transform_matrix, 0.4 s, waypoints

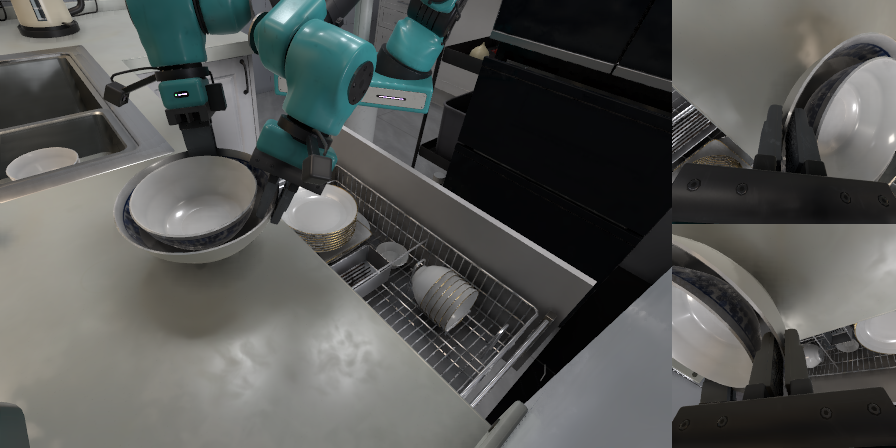R 767 -154 415, 26 20 -95, -89 -34 -31, 7. L 856 -21 403, 40 -33 -85, 9 -91 40, 9. Camera 1197 105 708, -73 -8 -68, -16 98 6
right matrix: 0.387 -0.885 0.259 0.767 -0.918 -0.343 0.199 -0.154 -0.087 -0.315 -0.945 0.415; gripper: 0.007
left matrix: 0.914 0.086 0.397 0.856 0.232 -0.913 -0.335 -0.021 0.334 0.398 -0.855 0.403; gripper: 0.009

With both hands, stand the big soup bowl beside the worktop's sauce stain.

right matrix: 0.403 -0.879 0.254 0.779 -0.912 -0.362 0.194 -0.185 -0.079 -0.310 -0.947 0.387; gripper: 0.000
left matrix: 0.905 0.095 0.416 0.870 0.251 -0.906 -0.340 -0.052 0.344 0.412 -0.844 0.380; gripper: 0.000
